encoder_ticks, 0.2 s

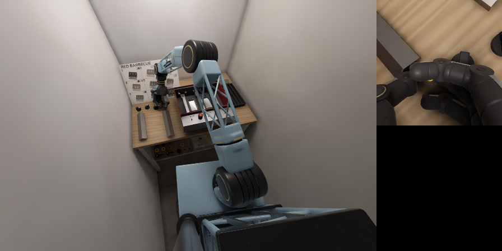R joints -9 60 19 72 3 72 -27, 709 329 17, -46 17 -87, 62 76 -18, 14, tips 0 -36 176, 30 -23 134, 0 2 172, -30 -16 151. Torso joints 497. Base. Camera 9 195 795, 53 -7 -84, -13 -99 0
1942,2727,2266,2870,2081,2864,1740,14,0,-36,176,30,-23,134,0,2,172,-30,-16,151,497,0,0,2048

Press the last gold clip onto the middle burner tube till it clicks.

1943,2727,2266,2870,2081,2863,1740,0,0,-30,175,30,-24,134,0,2,173,-30,-16,152,497,0,0,2048
